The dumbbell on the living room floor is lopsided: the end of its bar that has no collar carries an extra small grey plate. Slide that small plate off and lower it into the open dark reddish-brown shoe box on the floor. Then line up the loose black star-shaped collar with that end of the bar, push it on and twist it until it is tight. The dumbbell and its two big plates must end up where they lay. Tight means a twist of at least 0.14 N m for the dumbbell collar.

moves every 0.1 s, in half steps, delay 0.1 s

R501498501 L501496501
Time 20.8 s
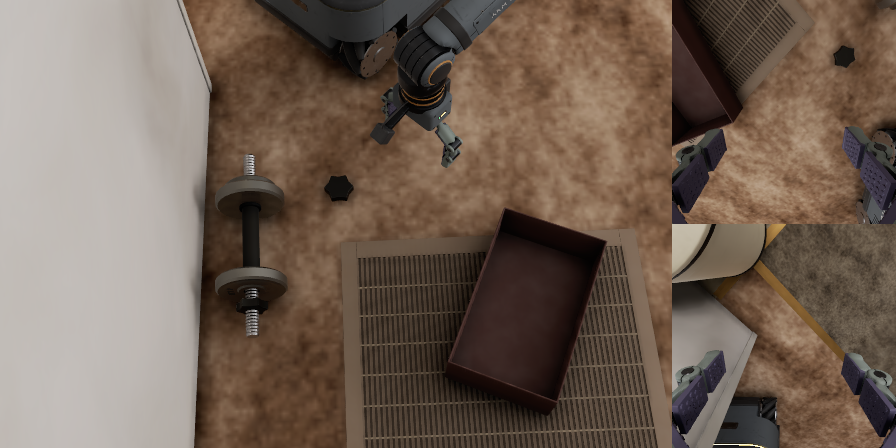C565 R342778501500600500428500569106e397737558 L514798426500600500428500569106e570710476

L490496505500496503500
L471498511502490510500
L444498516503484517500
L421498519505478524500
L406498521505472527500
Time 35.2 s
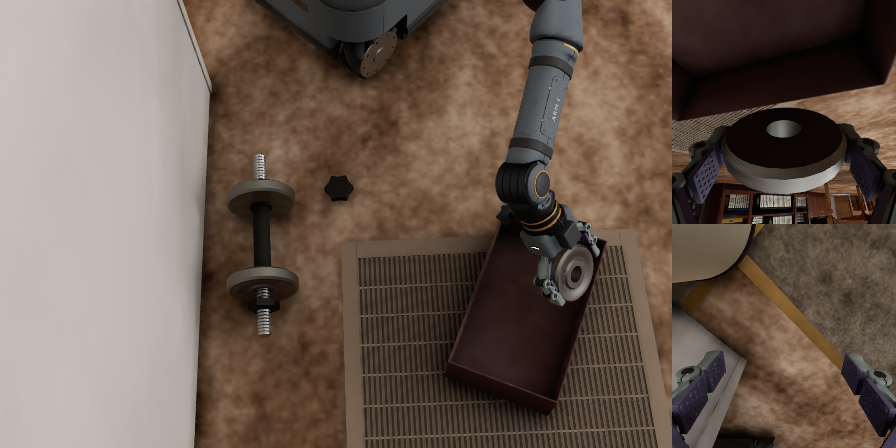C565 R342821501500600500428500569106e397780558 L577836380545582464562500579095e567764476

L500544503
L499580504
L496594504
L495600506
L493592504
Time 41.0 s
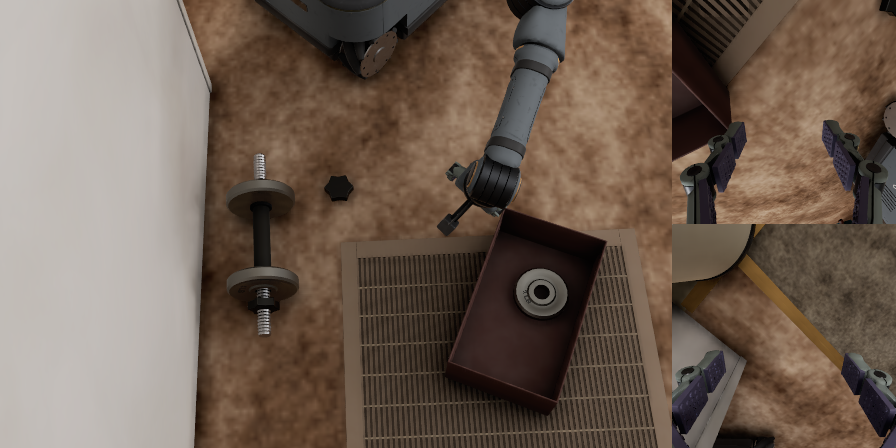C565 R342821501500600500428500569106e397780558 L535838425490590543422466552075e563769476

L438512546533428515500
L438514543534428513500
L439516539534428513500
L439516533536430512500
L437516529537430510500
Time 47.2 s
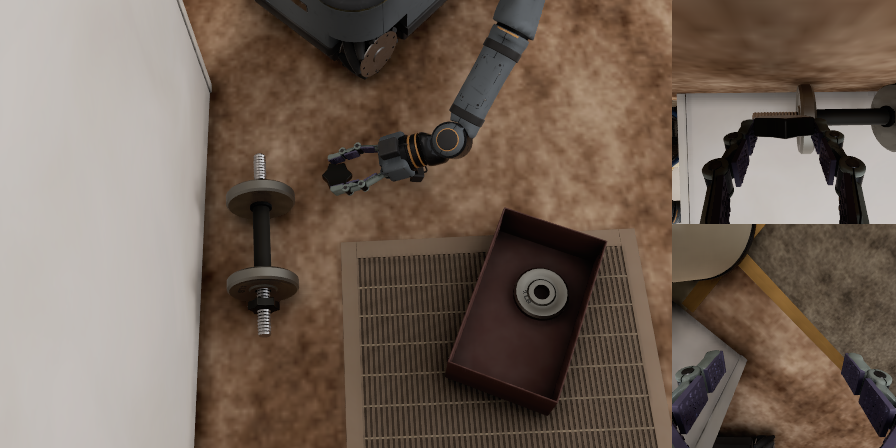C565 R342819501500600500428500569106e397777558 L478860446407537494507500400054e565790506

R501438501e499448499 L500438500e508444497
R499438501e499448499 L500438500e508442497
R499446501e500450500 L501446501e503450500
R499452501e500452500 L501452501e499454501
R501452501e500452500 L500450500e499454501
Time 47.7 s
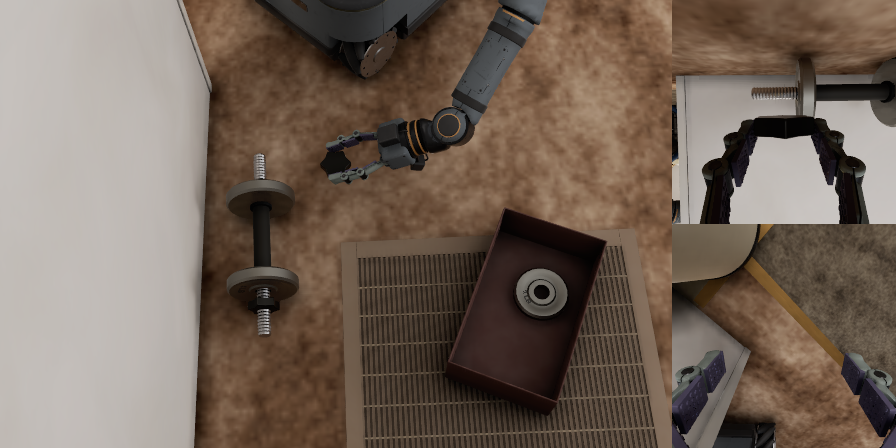C565 R342806501500600500428500569106e397765558 L478848446407537494507501400054e566778505

R501452501e500452500 L500450500e499454501
R501452501e500452500 L500450500e500452500
R500454500e500452500 L500452500e499454501
R500450500e500452500 L500450500e500452500
R500452500e500452500 L500452500e499454501
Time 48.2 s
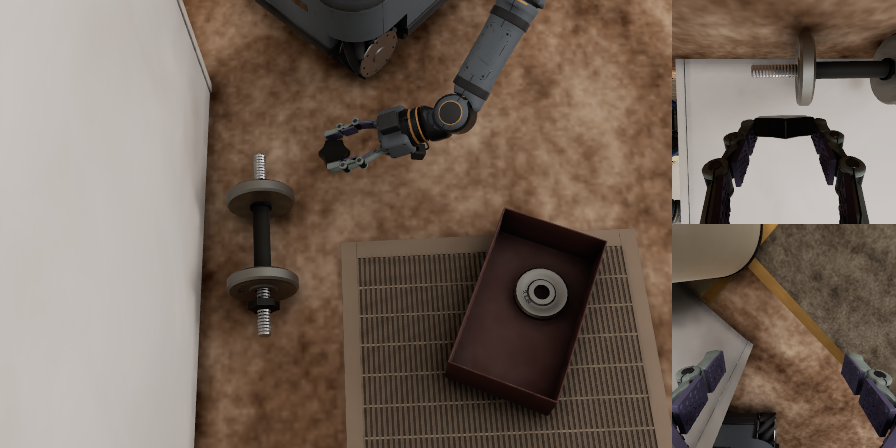C565 R342796501500600500428500569106e397755558 L478837446407537494507500400054e566768505

R501452501e500452500 L500450500e500454500
R500452503e500452500 L499450501e499454501
R500452503e500452500 L499450501e499454501
R499452501e500450500 L501452501e499454501
R500452500e500450500 L501450501e499452501
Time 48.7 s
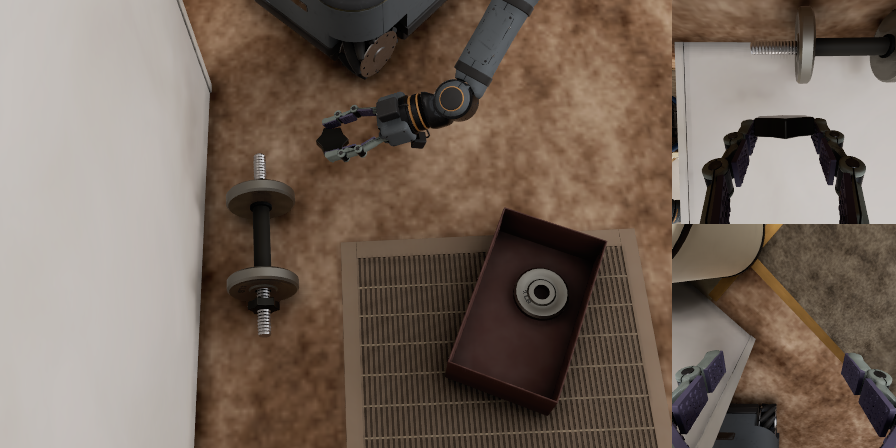C565 R342786501500600500428500569106e397746558 L478827446407537494507500400054e566759505

R500448500e500450500 L501448501e500450500
R501452501e500452500 L500452500e499454501
R501460501e501456501 L500460500e492462503
R500474503e501464501 L500474500e489474503
hold
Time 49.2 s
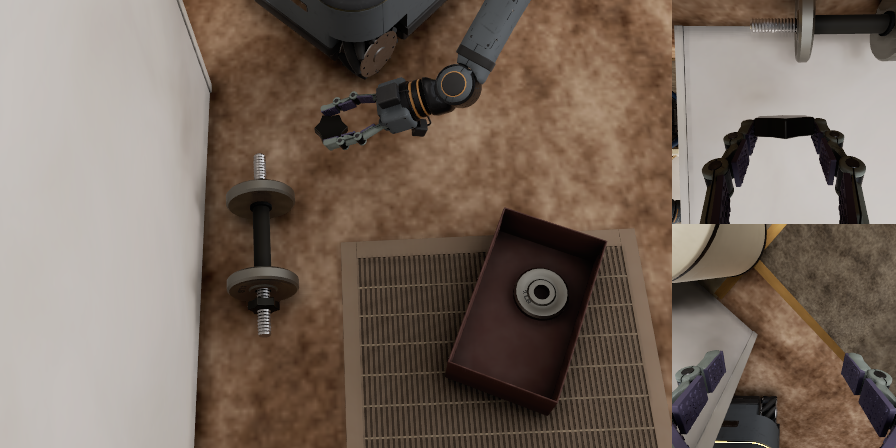C565 R342775501500600500428500569106e397734558 L478816446407537494507500400054e565747506

hold
hold
hold
R500496500
hold
L496500504496502499500
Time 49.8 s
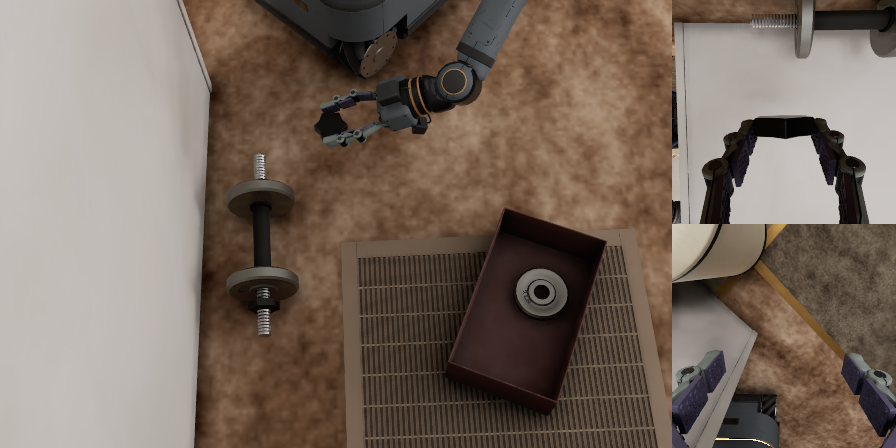C565 R342774501500600500428500569106e397733558 L478816446407537494507500400054e565747506

L483512512486510492500
L468526522473520485500
L454544531460532479500
L445556538451540473500
L439562541444544469500
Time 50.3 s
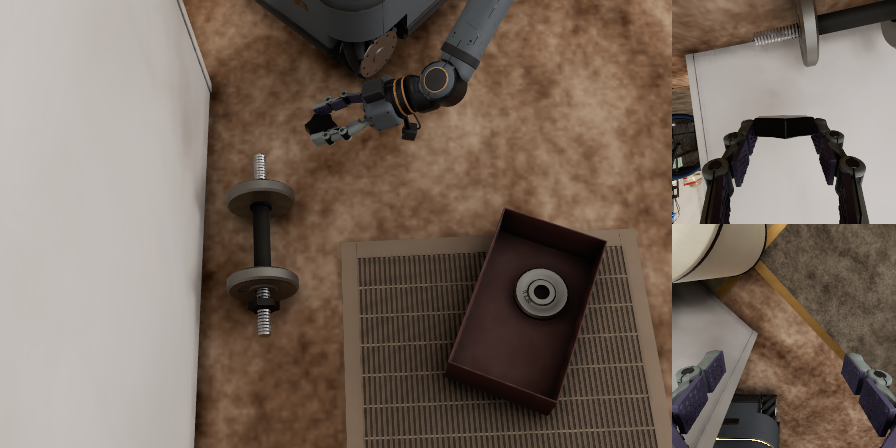C565 R342774501500600500428500569106e397733558 L470823451412547500488478403054e558753508

L439562541442544468500
L440564543442544468500
L440564543442544468500
L438566543441544469500
L437564540441544469500
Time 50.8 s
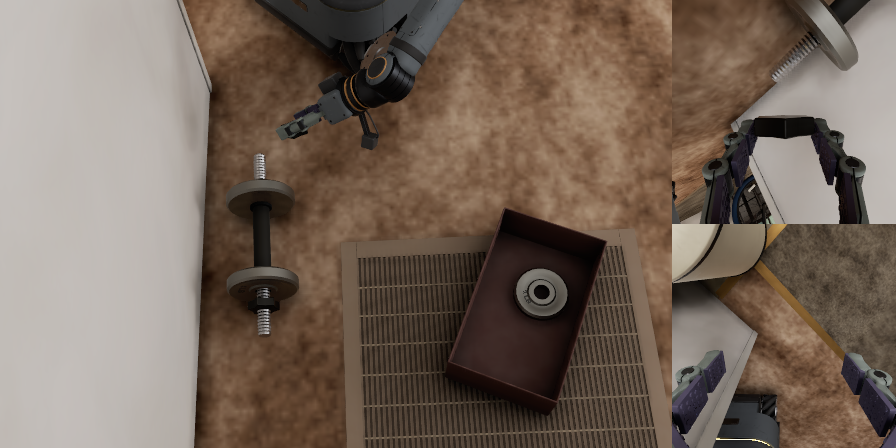C565 R342774501500600500428500569106e397733558 L456839461426567502450447432054e543762516

L437564537442544468500
L443564531444542466500
L447566521445540465500
L455564510448538468500
L467556500457530470500
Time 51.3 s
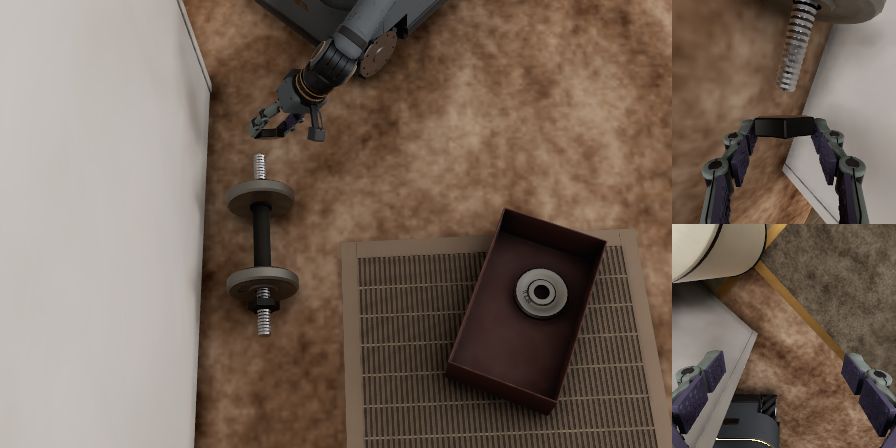C565 R342774501500600500428500569106e397733558 L443854467444582491420444479054e522767525

L480542495468522478500
L491522495481510488500
L497506497491504495500
hold
hold
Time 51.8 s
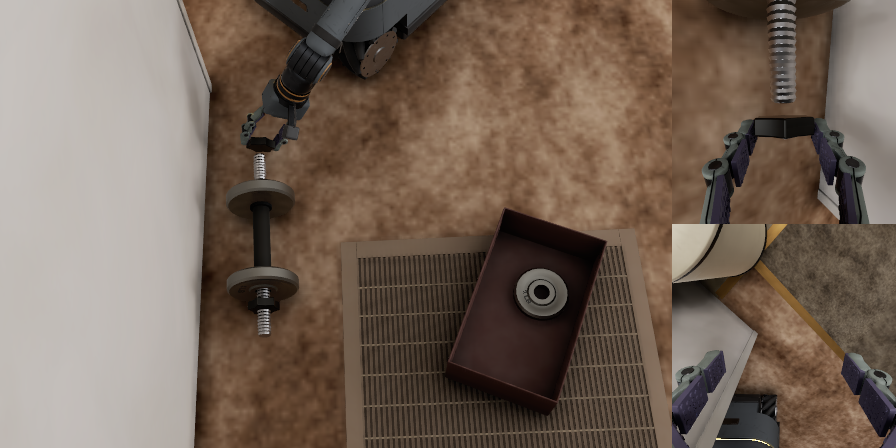C565 R342774501500600500428500569106e397733558 L440860466452586483413450495054e515767525

L503498500
L501498499501500501500
L503500494
L501500490502502504500
R501498501 L501500487
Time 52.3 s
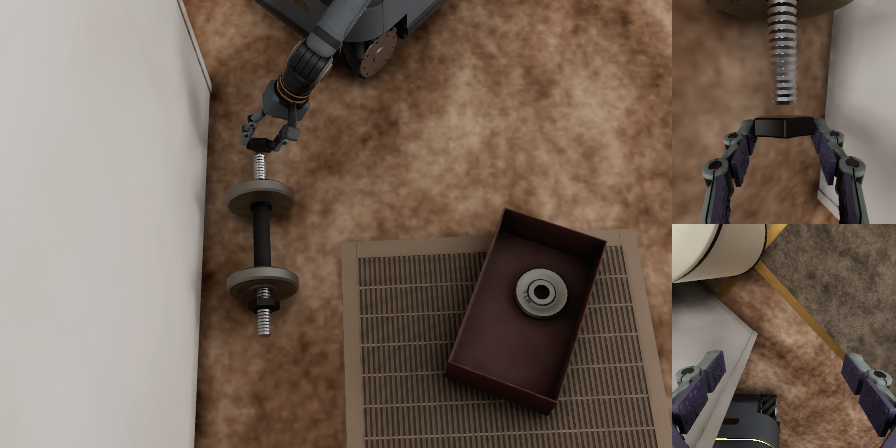C565 R342774501500600500428500569106e397733558 L440860465451585484414449495054e515767524

L502500486
L502498486
L502498489
L497500492
L496506496
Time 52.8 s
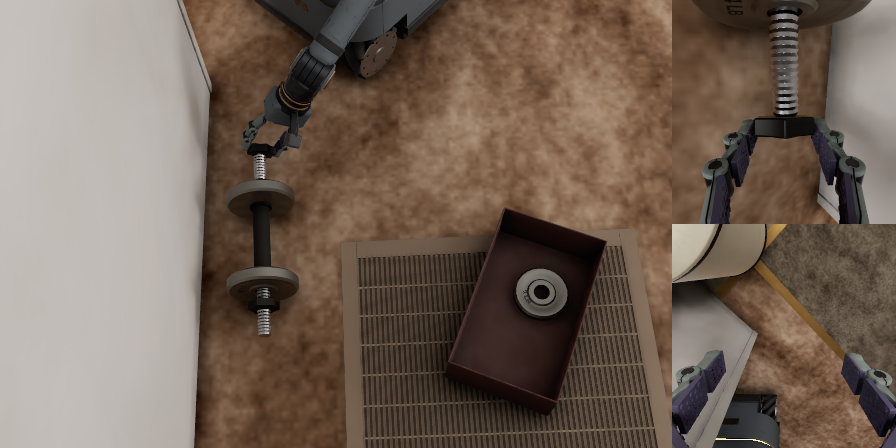C565 R342774501500600500428500569106e397733558 L440861462450585484414449496054e515767521

L494508497
L494510497497498500500
L496508496487492499500
L498508496477486498500
L500506500472482498500
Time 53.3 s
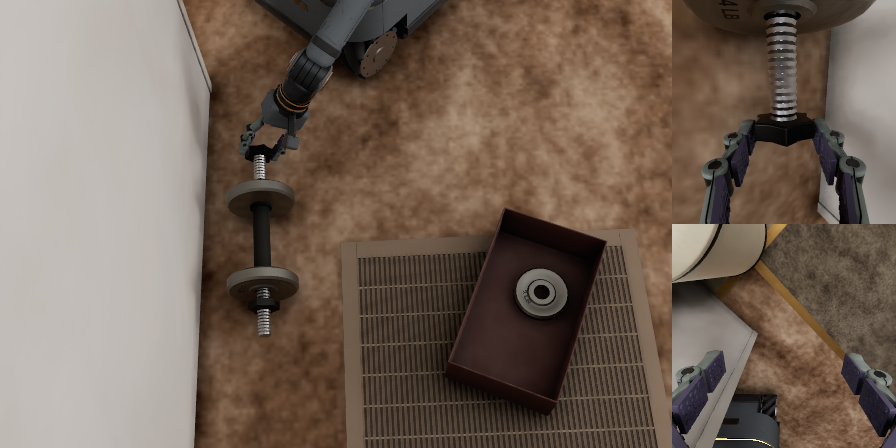C565 R342774501500600500428500569106e397733558 L439862462451584476414448495055e513767522

L500506500473484499500
L500504500482488499500
L500502500490494496500
L500502500497496483500
L501500499501498470500
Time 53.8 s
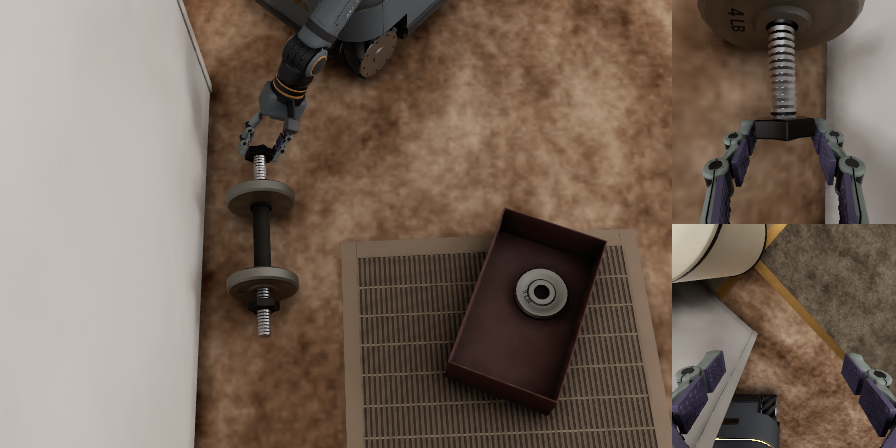C565 R342774501500600500428500569106e397733558 L439862461456581461413451496054e511767528

L501500499502498463500
L503498500503500462500
L503498500503500462500
L503498500503498465500
L503496500
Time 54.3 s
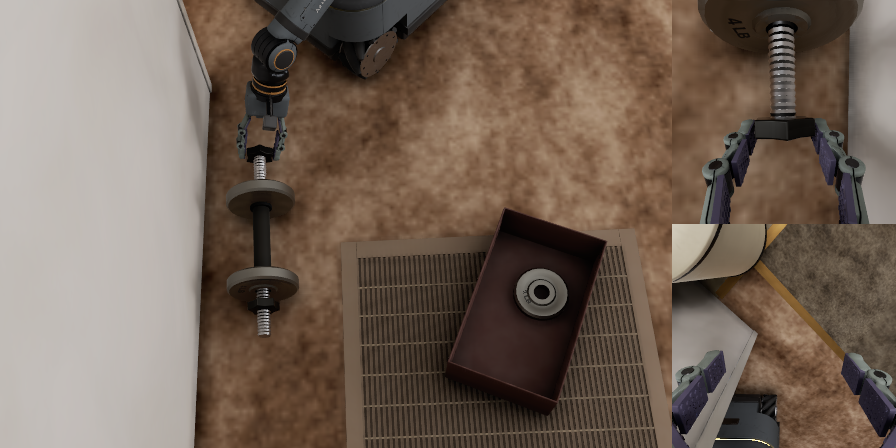C565 R342774501500600500428500569106e397733558 L439862461482591462402478495054e501765526

hold
hold
L503498503500498500500
L502498507
L503498508
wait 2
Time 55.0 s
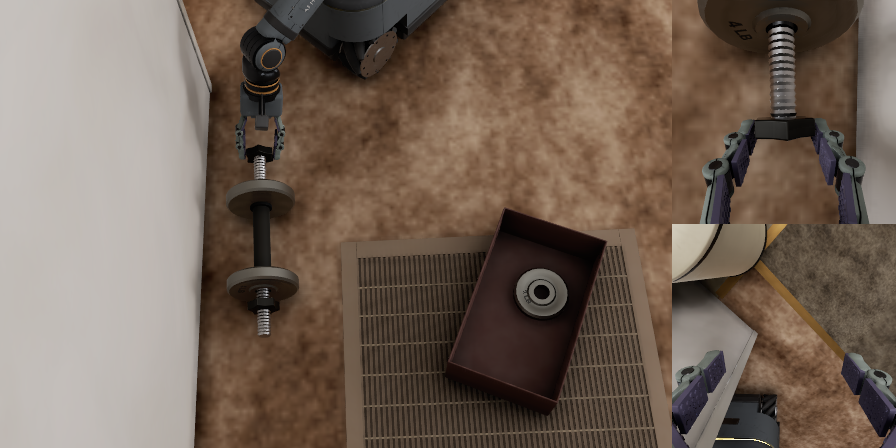C565 R342774501500600500428500569106e397733558 L439862461485591462402482495054e500765526

L503498506501498499510
L503498506501498499506
hold
hold
hold
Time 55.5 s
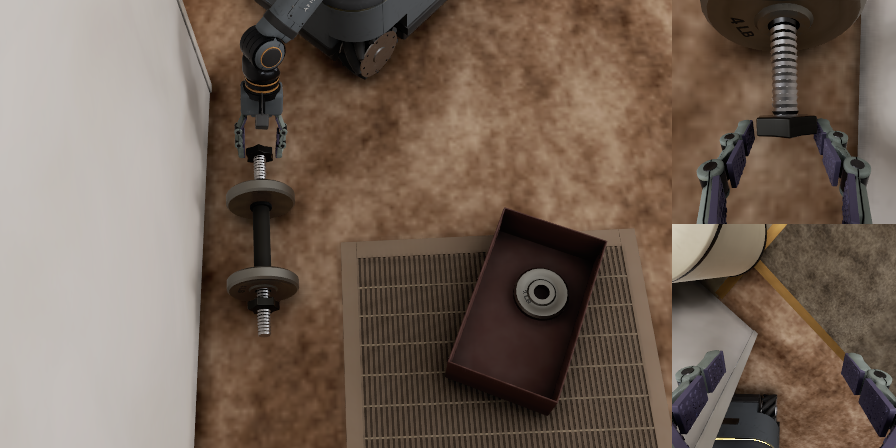C565 R342774501500600500428500569106e397733558 L439862462486592462402483495060e500765526

L500498500504502507500
L503496497507504513500
L504496493512506522500
L504494493515506528500
L505494491518508533500
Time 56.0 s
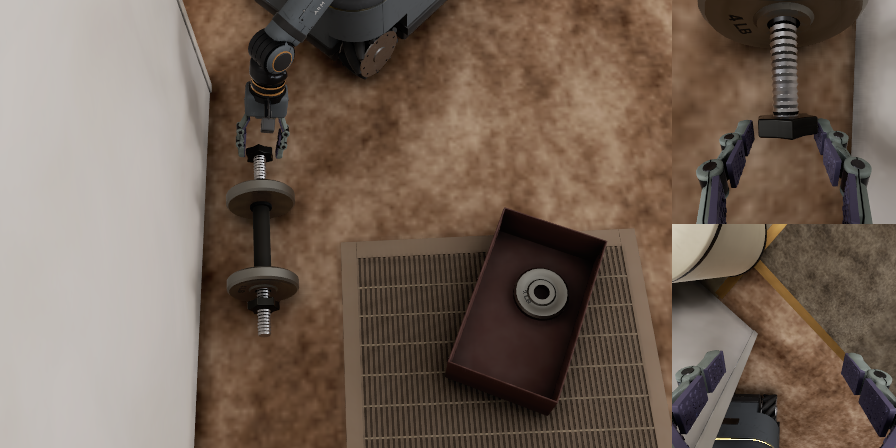C565 R342774501500600500428500569106e397733558 L439862461475592469404472496060e505766525

L505492491518508533500
L504492490518508533500
L505492491518506531500
L510498493516506526500
L510504493512506519500
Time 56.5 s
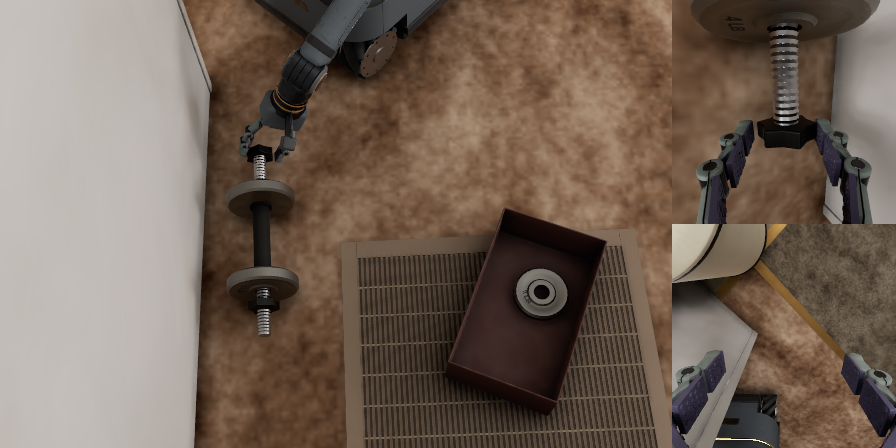C565 R342774501500600500428500569106e397733558 L440861460453587483412452496060e512767520

L496528493507504513500
L479546494
L469538495
L473508497
L494466497
